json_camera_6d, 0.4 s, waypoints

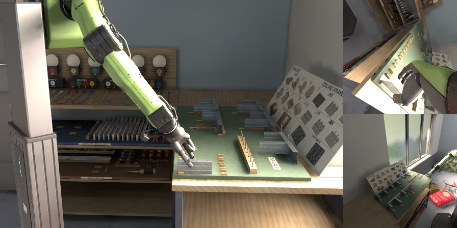R 66 169 1302, 52 85 -1, 15 -8 99, 33, tips 15 23 124, 24 71 125, 6 71 125, -10 40 66. Base. Camera 579, 0 -96 -28
{"arm": {"position": [0.066, 0.169, 1.302], "rotation": [-0.839, 0.516, 0.171, 0.153, -0.077, 0.985], "gripper": 0.033, "thumb": [0.015, 0.023, 0.124], "index": [0.024, 0.071, 0.125], "middle": [0.006, 0.071, 0.125], "ring": [-0.010, 0.040, 0.066]}, "base": [0.000, 0.000, 0.000]}

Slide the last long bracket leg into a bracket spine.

{"arm": {"position": [0.067, 0.171, 1.303], "rotation": [-0.838, 0.518, 0.171, 0.153, -0.078, 0.985], "gripper": 0.034, "thumb": [0.015, 0.023, 0.124], "index": [0.024, 0.072, 0.125], "middle": [0.006, 0.070, 0.125], "ring": [-0.010, 0.040, 0.066]}, "base": [0.000, 0.000, 0.000]}
